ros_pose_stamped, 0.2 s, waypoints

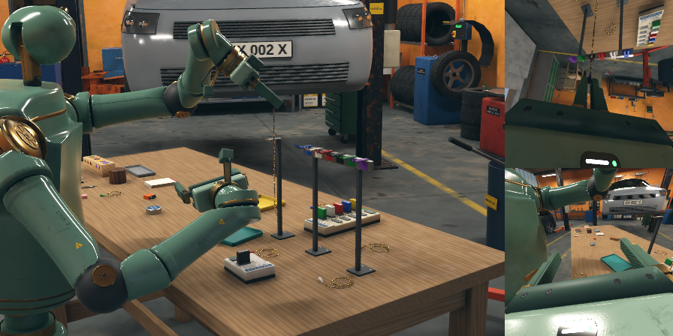R 427 -63 254, -29 96 5, 94 28 19, 110. L 597 12 409, 74 -1 -68, 7 100 6, 7. Base. Camera 411 -1417 595, 9 97 -23, 100 -9 -2
right_pose: {position: {x: 0.4268, y: -0.0626, z: 0.2537}, orientation: {x: -0.356, y: -0.592, z: -0.484, w: 0.537}}
right_gripper: {position: 0.1100}
left_pose: {position: {x: 0.5973, y: 0.0125, z: 0.4089}, orientation: {x: 0.043, y: 0.914, z: 0.012, w: 0.403}}
left_gripper: {position: 0.0074}
base: {forward: 0.0000, left: 0.0000, turn_left: 0.000}

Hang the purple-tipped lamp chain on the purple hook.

right_pose: {position: {x: 0.4262, y: -0.0611, z: 0.2541}, orientation: {x: -0.356, y: -0.594, z: -0.482, w: 0.536}}
left_pose: {position: {x: 0.5967, y: 0.0133, z: 0.4088}, orientation: {x: 0.045, y: 0.915, z: 0.013, w: 0.402}}
left_gripper: {position: 0.0000}
base: {forward: 0.0310, left: -0.0154, turn_left: -0.020}
